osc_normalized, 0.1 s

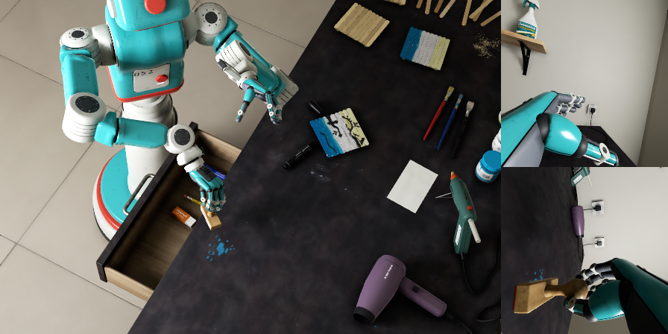R 473 41 213, 55 -16 -82, 64 70 30, 20, tips 10 14 83, 15 45 84, 2 44 84, -8 36 80, -19 37 72. L 428 141 444, 87 -43 -23, -49 -78 -39, 63, tips 10 8 81, 14 -69 82, 3 -70 83, -8 -70 80, -19 -69 68. Camera 1265 -223 1768, -47 21 -86, 30 95 6

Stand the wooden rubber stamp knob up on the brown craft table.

[-0.001, 0.060, -0.002, 0.005, 0.004, 0.117, 0.83, 0.000, 0.000, 0.000, 0.000, 0.000, 0.000, 0.000, 0.000, 0.000, 0.000, 0.000, 0.000, 0.000, 0.000, 0.000, 0.000, 0.000, 0.000, 0.000, 0.000, 0.000, -1.00, 0.000, 0.000, 0.000, 0.000, 0.000, 0.000, 0.000, 0.000, 0.000, 0.000, 0.000, 0.000, 0.000, 0.000, 0.000]
